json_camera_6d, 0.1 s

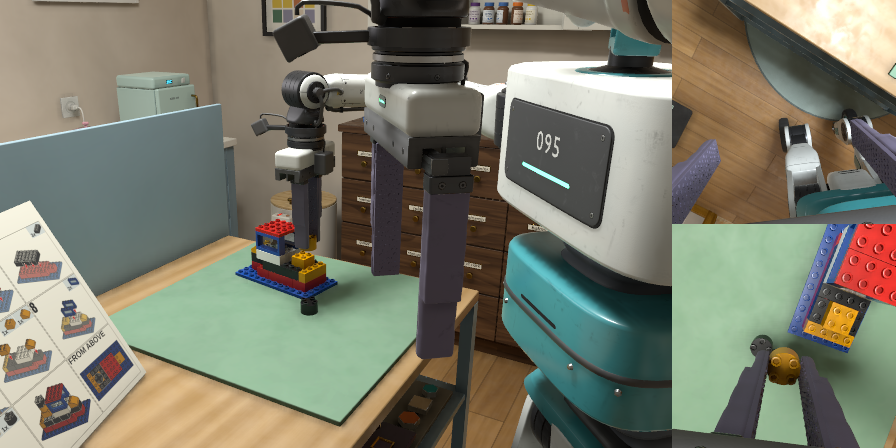R -50 25 1079, 0 95 32, 45 -29 84, 30. L 56 56 477, 0 94 33, -17 -33 93, 128. Base. Camera 1354, 0 -94 -33
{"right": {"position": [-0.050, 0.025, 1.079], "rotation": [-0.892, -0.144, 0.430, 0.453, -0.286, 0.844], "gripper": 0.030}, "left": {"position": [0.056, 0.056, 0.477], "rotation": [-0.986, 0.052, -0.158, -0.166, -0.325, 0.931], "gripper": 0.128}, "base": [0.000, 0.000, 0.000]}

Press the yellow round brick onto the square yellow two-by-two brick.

{"right": {"position": [-0.059, 0.000, 1.119], "rotation": [-0.849, -0.170, 0.501, 0.529, -0.280, 0.801], "gripper": 0.020}, "left": {"position": [0.056, 0.056, 0.477], "rotation": [-0.986, 0.052, -0.158, -0.166, -0.324, 0.931], "gripper": 0.128}, "base": [0.000, 0.000, 0.000]}
